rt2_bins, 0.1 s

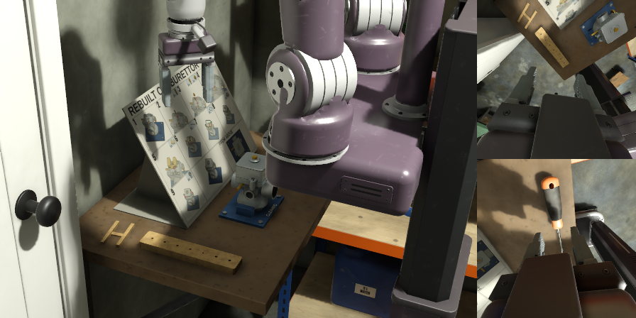R 182 -424 86, -1 0 -100, -100 0 1, 50. L 355 6 341, -1 0 -100, -75 -66 0, 70. Base. Camera -191 1050 852, 34 -81 -48, -92 -40 3

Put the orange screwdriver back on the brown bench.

1 128 128 128 128 128 128 120 128 128 128 128 128 128 66 128 128 128
